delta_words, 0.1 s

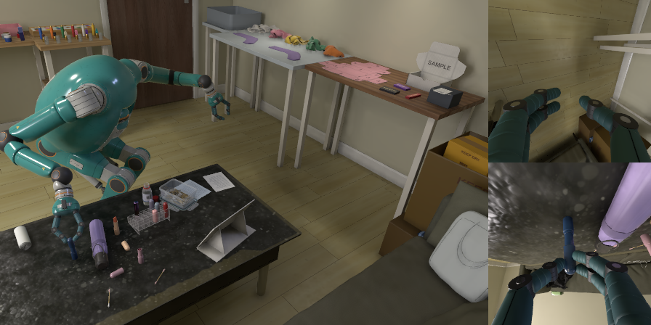R -558 938 978, 29 65 -70, 93 -2 36, 12, tips 0 -15 145, 12 12 146, -12 16 147. L -57 864 1964, 49 86 12, 74 -48 46, 27, tips 0 23 145, 12 -21 146, -12 -21 146. Base. Camera 1438, 3 51 86, 100 -6 0

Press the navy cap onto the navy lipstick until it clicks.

R down 2 tipnear 2 close 12t500505498i500498499m500493498 L right 0 open 1t500501499i500500500m500500500 B500500500
